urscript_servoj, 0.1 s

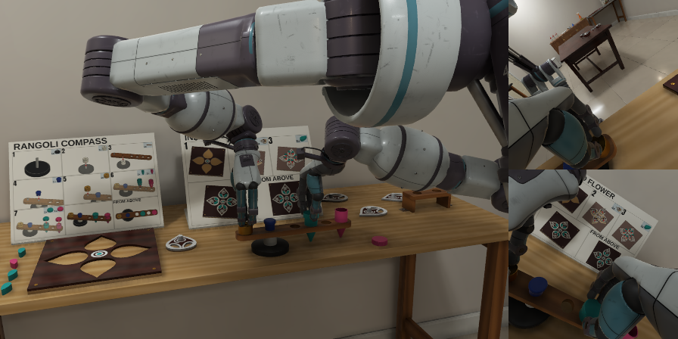R joints 65 20 -69 119 11 -100 75, 570 102 95, 2 5 -100, 100 -1 2, 31, tips 23 35 152, 34 86 154, 9 87 154. L joints 107 51 -106 99 110 -95 -134, 563 283 98, 1 0 -100, 100 0 1, 8, tips 21 -44 153, 34 -72 154, 9 -72 154. Torso joints 478. Base. Camera -558 493 514, 95 -20 -25, -21 -98 -2
servoj([1.1277, 0.3528, -1.2106, 2.0839, 0.1904, -1.7366, 1.3025]) # right
rq_move(188) # right
set_thumb([0.023, 0.035, 0.152]) # right
set_index([0.034, 0.086, 0.154]) # right
set_middle([0.009, 0.087, 0.154]) # right
servoj([1.8658, 0.8817, -1.8534, 1.7290, 1.9180, -1.6510, -2.3325]) # left
rq_move(238) # left
set_thumb([0.021, -0.044, 0.153]) # left
set_index([0.034, -0.072, 0.154]) # left
set_middle([0.009, -0.072, 0.154]) # left
set_torso([0.478])
set_base([0.000, 0.000, 0.0000])

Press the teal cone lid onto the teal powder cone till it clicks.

servoj([1.1294, 0.3508, -1.2083, 2.0852, 0.1946, -1.7431, 1.2997]) # right
rq_move(219) # right
set_thumb([0.024, 0.058, 0.145]) # right
set_index([0.032, 0.074, 0.151]) # right
set_middle([0.009, 0.075, 0.150]) # right
servoj([1.8646, 0.8824, -1.8510, 1.7287, 1.9218, -1.6534, -2.3332]) # left
rq_move(221) # left
set_thumb([0.022, -0.040, 0.153]) # left
set_index([0.034, -0.076, 0.154]) # left
set_middle([0.009, -0.075, 0.154]) # left
set_torso([0.477])
